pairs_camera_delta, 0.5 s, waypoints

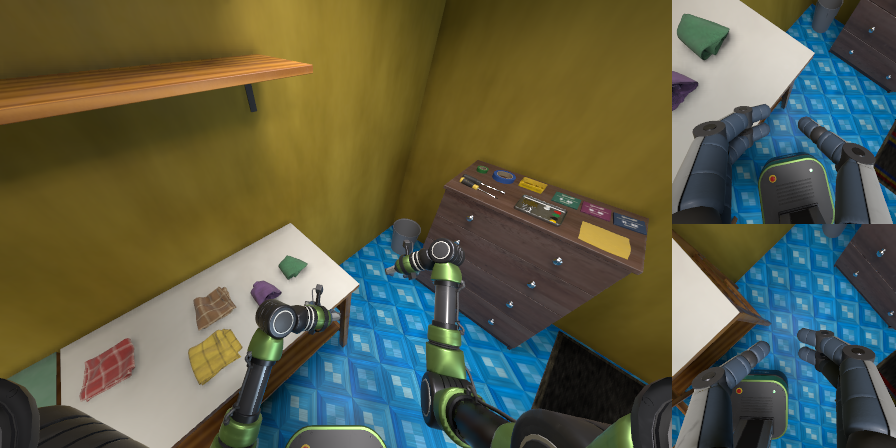R 232 180 825, -4 42 91, 100 -6 7, 30, tips 0 -24 145, 12 23 147, -12 23 147. L -39 278 722, 14 22 97, 97 17 -18, 30, tips 0 24 146, 12 -23 147, -12 -23 146. Base. Head 0 43. Camera 878, 0 -73 -68

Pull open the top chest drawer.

R: position x=-1 y=+0 z=-1 rotation rx=-0.1 ry=+0.4 rz=+0.1 grip=+1 thumb thumb_x=+0 thumb_y=+0 thumb_z=+0 index index_x=+0 index_y=+0 index_z=+0 middle middle_x=+0 middle_y=+0 middle_z=+0 | L: position x=-1 y=+0 z=-1 rotation rx=+0.1 ry=+0.1 rz=+0.0 grip=+1 index index_x=+0 index_y=+0 index_z=+0 middle middle_x=+0 middle_y=-1 middle_z=+0 | base forward=+16 left=-36 turn_left=-9.4 | head pan=-0.1 tilt=+0.0
